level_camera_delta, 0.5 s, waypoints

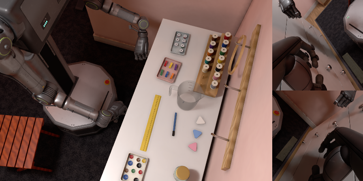R -178 1612 539, 19 98 -8, 34 1 94, 23, tips 20 28 128, 20 84 129, 7 52 89, -12 48 79, -25 46 71. L -34 1610 949, 19 98 -7, 34 0 94, 10, tips 20 -28 128, 26 -59 115, 7 -52 88, -12 -48 79, -26 -46 71. Camera 2208, -4 92 40, 100 5 0

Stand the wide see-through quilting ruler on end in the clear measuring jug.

R500500500500500500499t500500500i500501500m500500500r500501500l500500500 L500500500500500500495t500499500i499511487m500500501r500500501l500500499
